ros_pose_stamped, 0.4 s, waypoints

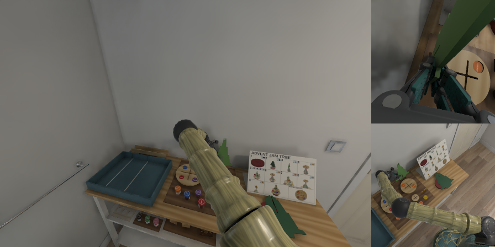R 765 -692 127, -41 -42 -81, -73 68 1, 6. Camera 132 -45 828, 81 -43 -40, -47 -88 0
pose: {position: {x: 0.7647, y: -0.6923, z: 0.1271}, orientation: {x: 0.381, y: -0.872, z: 0.116, w: 0.283}}
gripper: {position: 0.0055}

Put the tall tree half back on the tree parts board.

pose: {position: {x: 0.7641, y: -0.6923, z: 0.1179}, orientation: {x: 0.377, y: -0.874, z: 0.118, w: 0.282}}
gripper: {position: 0.0000}
